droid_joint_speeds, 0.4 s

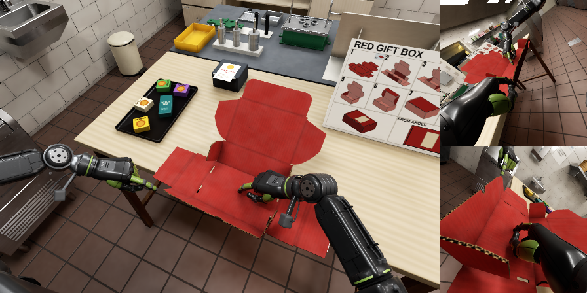R joints 56 36 -62 86 91 -58 -43, 507 -78 851, 3 13 -99, 22 97 13, 0, tips 32 78 95, 28 110 121, 5 40 64, -10 38 59, -22 37 54. L joints 24 86 -45 115 128 -34 -67, 380 270 884, 15 -26 -95, -44 85 -30, 0, tips 32 -78 94, 29 -110 122, 6 -40 64, -10 -37 59, -22 -38 55. Torso joints 405. Base. Camera 143 -158 1549, 56 31 -77, 42 -91 -5

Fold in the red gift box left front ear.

[0.00, 0.00, 0.00, 0.00, 0.00, 0.00, 0.00, 1.00, 0.000, 0.000, 0.000, 0.000, 0.000, 0.000, 0.000, 0.000, 0.000, 0.000, 0.000, 0.000, 0.000, 0.000, 0.000, 0.06, -0.32, -0.17, 0.02, -0.45, 0.15, 0.25, 1.00, 0.000, 0.000, 0.000, 0.000, 0.000, 0.000, 0.000, 0.000, 0.000, 0.000, 0.000, 0.000, 0.000, 0.000, 0.000, 0.000, 0.000, 0.000, 0.000]
